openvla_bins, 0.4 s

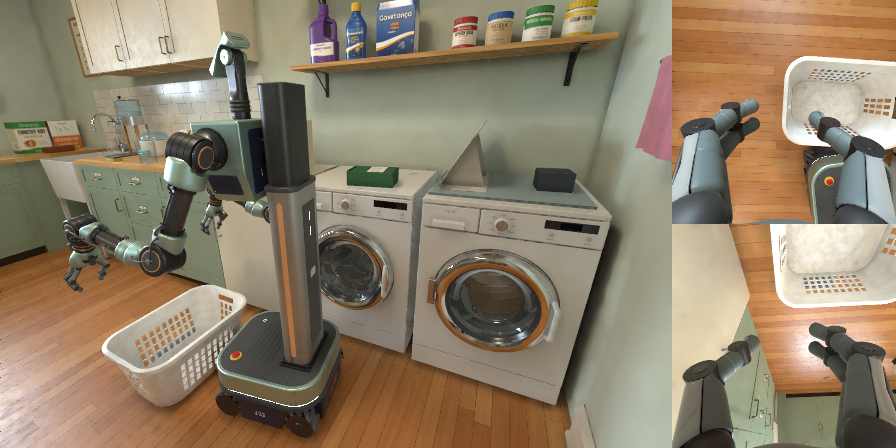R -619 25 1555, -28 83 48, -47 32 -83, 55, tips 0 -36 145, 12 35 147, -12 36 147. L -874 203 1098, -28 83 48, 46 -32 82, 55, tips 0 37 145, 12 -35 146, -12 -35 146. Base. Camera 1195, -3 -94 -35

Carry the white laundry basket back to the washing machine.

129 154 138 128 128 128 111 128 128 128 128 128 128 128 128 128 129 154 137 128 128 128 112 128 128 128 128 128 128 128 128 128 128 128 128
